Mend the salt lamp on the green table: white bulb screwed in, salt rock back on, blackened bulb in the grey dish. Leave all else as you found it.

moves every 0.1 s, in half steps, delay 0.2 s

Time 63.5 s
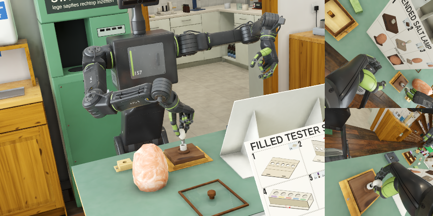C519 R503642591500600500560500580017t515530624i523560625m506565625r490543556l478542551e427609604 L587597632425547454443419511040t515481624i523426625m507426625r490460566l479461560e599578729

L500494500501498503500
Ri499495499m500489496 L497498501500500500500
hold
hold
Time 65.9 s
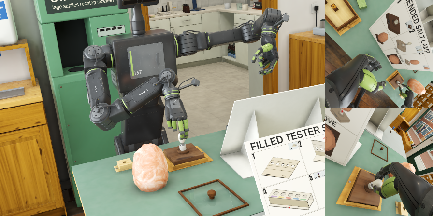C519 R505644591501600501496501400016t515531624i524560624m506564625r490543556l478542551e434622611 L587595631425545452446416507040t515481624i523426625m507426625r490460566l479461560e600577728

R492502498501596504500
R492500498501598503500i499493498
R492500499501584503500t500510497i499497499m500493497
R492500499502564501500t499500500i500501500m500501500
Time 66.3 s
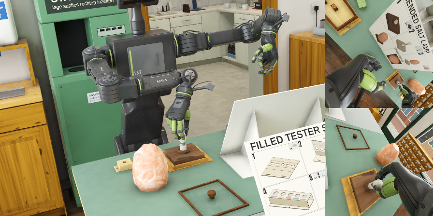C519 R505643590500600500433500426016t516530624i524560624m506564625r490543556l478542551e446591604 L587595631425545452446416507040t515481624i523426625m507426625r490460566l479461560e599577728

R494500500502538501500t499498500i500502500m500503500
Rt500497500i500505500m500505500
Rt500495499i500509500m500507500r500498502l500499502
Rt500494500i500509501m500504501r500499504l500499503
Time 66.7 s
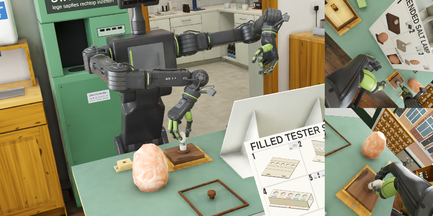C519 R504644590500600500413500451023t515527624i524562624m507567625r490543556l478542551e452586605 L587595631425545452446416507040t515481624i523426625m507426625r490460566l479461560e600577728

Rr500497505l501498506e508488502
R499498502500488500500t500498501r500499506l500500504
R499496502498470499500r500500504l500500502
R497496503498446499500t500501500r500501503l500500502e475466486
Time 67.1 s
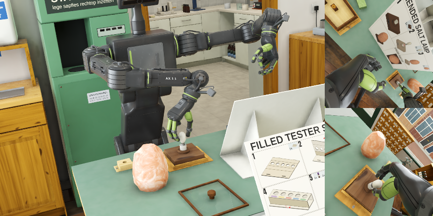C519 R505644590500600500415500448035t515521624i524571625m507571626r490540561l478540556e452584605 L587595631425545452446416507040t515481624i523426625m507426625r490460566l479461560e599577728

R495496503501422498500m500501500r500500502e459448483
R495498503501404498500r500500502 Le500500500
R494498505500396500500l500500502e428482475
R497492501500390500500r500500501 Le499492502
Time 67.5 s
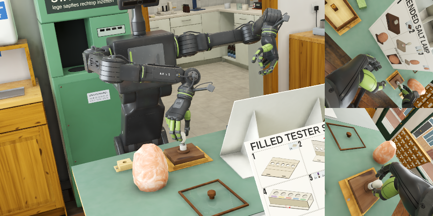C519 R504644590500600500453500412034t515522624i524571625m507572626r490541565l478540558e443576602 L587595631424545452446416506040t515481624i523426625m507426625r490460566l479461560e600578727

R496502501501390498500l501500501e409492482
R495500503501388498500
R497494503499388497500l501499500e408486494
R495498503499396497500
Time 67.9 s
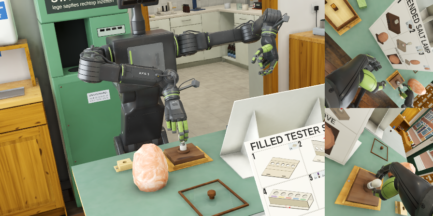C519 R504644590499600500534501406034t515522624i524571625m507572626r490541566l479540559e423573598 L587595631424545452446416507040t515481624i523426625m507426625r490460566l479461560e599577728

R496496501501410498500
R498498499502416501500
R499498497501426498500e484484503
R499496497501436498500
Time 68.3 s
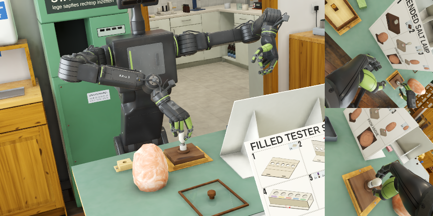C519 R503644591499600500587501451034t515522624i524571625m507572626r490540566l479539559e410571598 L587595631425545452446416507040t515481624i523426625m507426625r490460566l479461560e599577728

R496496499499442497500
R498498499499440497500e493548496
R498498499500436500500e495582494
R498498499500432500500e507594498
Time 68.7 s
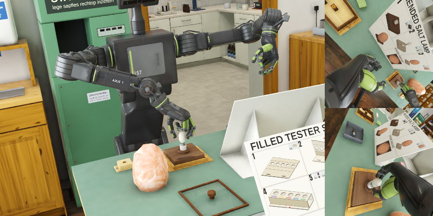C519 R504643590500600500600500494034t515522624i524571625m507572626r490540566l479539559e408573598 L587595631425545452446416507040t515481624i523426625m507426625r490460566l479461560e599577728

R496498501501428498500t500504500i500495500m500494500e525586502
R497500501500420500500i500496500m500496500
R497500501498412499500t501513498i499494499m499493498r500500499l500501499
R499498504499424497500t500504500i500499500m500499500r500500501l500500501
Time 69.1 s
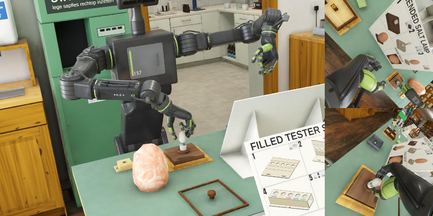C519 R504643590499600501588500547028t515525624i524568626m507568626r490540566l479539559e413590598 L587595631425545452446416507040t515481624i523426625m507426625r490460566l479461560e599577728

R497498503501446498500t499503500r500500501l500500501
R496498501500486500500t500505499i500496499m500497499r499500500l500499500
R496498501497524501500t501519494i499490497m499490496r500500497l500500498
R496498501497560501500t503527489i498486495m499486494l501500497e444488497
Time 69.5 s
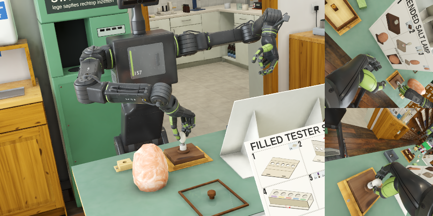C519 R504643590500600501565499576022t515529624i524566625m506566625r490540566l479539560e422593599 L587595631424545452446416507040t515481624i523426625m507426625r490460566l479461560e599577728

R497498501500582500500t502520493i499490497m500490496r500500497
R497496501500584500500t502523492i498488497m500488496r500500497l501501497e442458498
R499496504500576500500t503526490i498486496m500486495r500500497e463424497
R499498504500568500500t504529488i498485495m499484494r500500497l500500498e485408500
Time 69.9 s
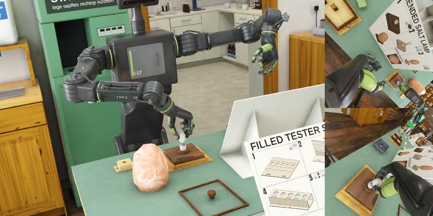C519 R504644590499600500594501533018t515532624i524564625m506565625r490540562l479539556e410588598 L587595631425545452446416507040t515481624i523426625m507426625r490460566l479461560e599577728

R497498503500564500500r500500497l500500498
R497498503500560500500t504527488i498487495m499486494l500500498e509432505
R497498503501558498500t503526490i498488496m500487495r500501497l500501498
R497498503503556499500t503524491m500488495l500501498e518468504
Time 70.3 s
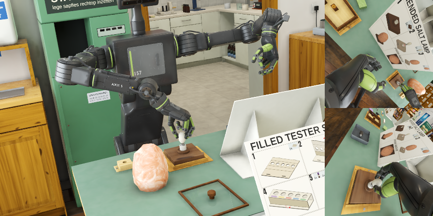C519 R504644590499600499599501486017t515532624i524563625m505564625r490540559l479540553e409570599 L587595631424545452446416507040t515481624i523426625m507426625r490460566l479461560e599577728

R497498503502562501500t503523491i498489496
R499498504499572502500t503522492i498489497m500488495r499501499l500501499
R499498502500580500500t503521492i498490497m500489495
R499498502500594500500t503520493r500501499e558512497
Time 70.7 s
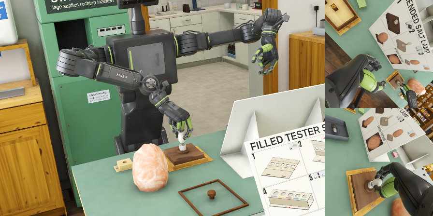C519 R504644591499600500582500443017t515532624i524564625m506564625r490541557l478541551e412567599 L587595631425545452446416507040t515481624i523426625m507426625r490460566l479461560e599577728

R499500502500606500500m500490496r500502499
R499500502500612500500e598510508
R499500502502614501500
R499500502501614503500
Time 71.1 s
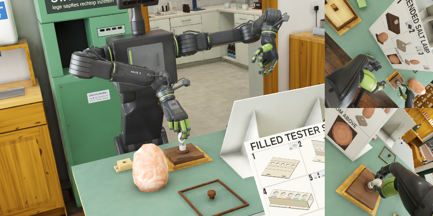C519 R504644591501600500522500402018t515531624i524564625m506564625r490543556l478541551e427570599 L587595631425545452446416507040t515481624i523426625m507426625r490460566l479461560e599577728

R497500501501614503500t502518494i498491498m500491497e593532523
R497500501501608503500t501508498i499496499m500496499
R497500501502600501500t500499500i500501500m500501500e564548522
R497500503502580501500t500497500i500503500m500503500
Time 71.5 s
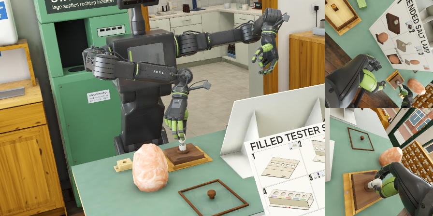C519 R504644590500600499443499418018t515531624i524564625m506565625r490543556l478541551e446576603 L587595631425545452446416507040t515481624i523426625m507426625r490460566l479461560e600577728

R497500503502558501500t500496500i500505500m500504500
R497498503502518501500t500493500i500507500m500506500r500498503l500499502
R497498503500478500500i500505500m500504500r500499503l501498505
R496496501498442499500i500502500r500498506l500499504
